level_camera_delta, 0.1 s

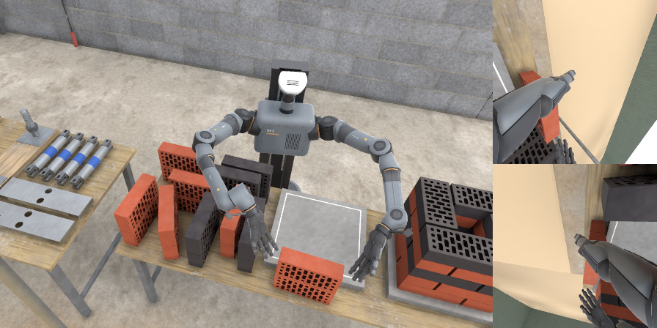R 141 1105 649, 61 -2 -79, 12 99 7, 26, tips 58 103 74, 33 139 101, 6 153 102, -22 141 101. L 440 1091 607, -91 -15 -39, -3 -90 44, 27, tips 58 -103 74, 33 -140 100, 6 -153 101, -22 -144 97. Base. Camera 1455, 3 72 69, 100 -5 0

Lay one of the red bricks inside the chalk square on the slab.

R498507504500500500501t500500500i500504495m500500500r500503496 L502507505500500500499t500500499i500499498m500500500r500500500 B500500500
